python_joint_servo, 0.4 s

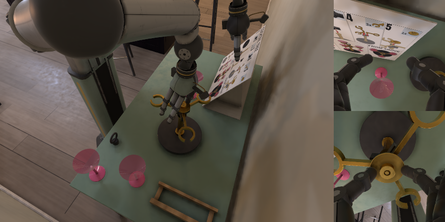R joints 118 22 -115 123 -66 13 -63, 422 -83 229, 3 -2 -100, -32 -95 1, 35, tips 0 -28 145, 23 89 140, 0 25 147, -23 80 145. L joints 125 44 -115 123 -72 4 -91, 519 202 303, 30 -2 -95, 21 -97 9, 50, tips 0 35 145, 23 -99 132, 0 -33 146, -23 -102 129. Torso joints 767. Base. Camera 570 -487 761, -28 53 -80, 88 48 1
right.servo_j([2.061, 0.385, -2.004, 2.146, -1.154, 0.229, -1.102])
right.gripper.move(0.035)
right.move_thumb(0.000, -0.028, 0.145)
right.move_index(0.023, 0.089, 0.140)
right.move_middle(0.000, 0.025, 0.147)
right.move_ring(-0.023, 0.080, 0.145)
left.servo_j([2.184, 0.774, -2.003, 2.146, -1.253, 0.070, -1.580])
left.gripper.move(0.050)
left.move_thumb(0.000, 0.035, 0.145)
left.move_index(0.023, -0.099, 0.132)
left.move_middle(0.000, -0.033, 0.146)
left.move_ring(-0.023, -0.102, 0.129)
torso.move(0.767)
base.move(0.000, 0.000, 0.000)

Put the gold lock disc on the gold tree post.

right.servo_j([2.046, 0.374, -2.014, 2.142, -1.153, 0.208, -1.099])
right.gripper.move(0.020)
right.move_thumb(0.000, -0.018, 0.142)
right.move_index(0.023, 0.088, 0.140)
right.move_middle(0.000, 0.010, 0.142)
right.move_ring(-0.023, 0.079, 0.145)
left.move_index(0.023, -0.103, 0.128)
